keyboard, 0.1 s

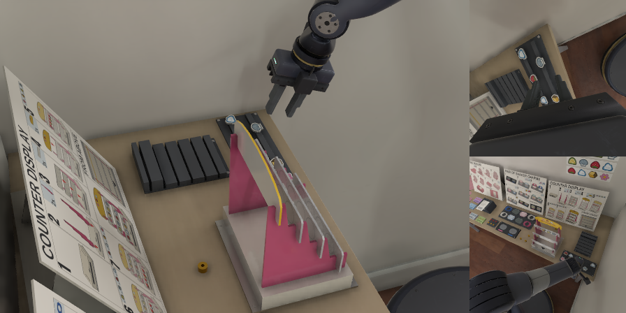R 107 706 980, -31 95 7, 93 30 20, 32. Base. Camera 788, 2 65 76, 100 -3 0

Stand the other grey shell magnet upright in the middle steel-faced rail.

> a9 f6 w8 k1 q2 l3
